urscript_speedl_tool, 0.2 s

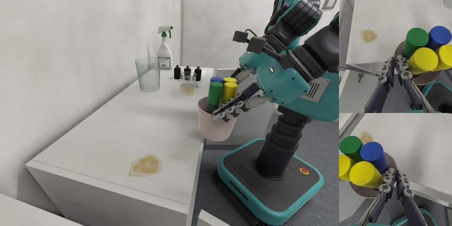R 139 206 418, -65 76 -4, 10 15 98, 5. L 122 205 314, -60 75 26, 21 -17 96, 7. Camera 1123, -1 53 85, 100 2 0

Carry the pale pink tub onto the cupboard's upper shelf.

speedl(in_tool([-0.193, -0.011, -0.020, -0.25, 0.03, 0.28]), a=5) # right
rq_move(255) # right
speedl(in_tool([-0.161, -0.032, 0.001, -0.24, -0.06, 0.26]), a=5) # left
rq_move(255) # left
